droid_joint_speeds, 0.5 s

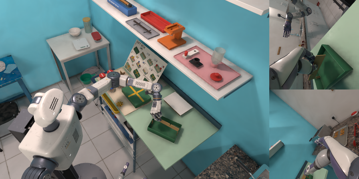R joints 9 16 -14 141 12 -49 98, 501 -82 269, 50 86 3, 86 -50 8, 96, tips 15 -12 123, 21 106 124, 4 106 125, -13 107 122, -28 104 102. L joints 59 67 -56 78 124 -76 -122, 573 378 94, 52 -22 -83, 38 92 -1, 0, tips 14 -39 124, 23 -54 125, 6 -53 126, -10 -43 56, -22 -42 51. Torso joints 730. Camera 562 -422 1248, -14 66 -74, 98 22 1

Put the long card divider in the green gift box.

[0.00, 0.00, 0.00, 0.00, 0.00, 0.00, 0.00, 0.00, 0.000, 0.000, 0.000, 0.000, 0.000, 0.000, 0.000, 0.000, 0.000, 0.000, 0.000, 0.000, 0.000, 0.000, 0.000, -0.06, 0.03, 0.02, 0.03, 0.06, 0.07, -0.04, 1.00, 0.000, 0.000, 0.000, 0.000, 0.000, 0.000, 0.000, 0.000, 0.000, 0.000, 0.000, 0.000, 0.000, 0.000, 0.000, 0.000]
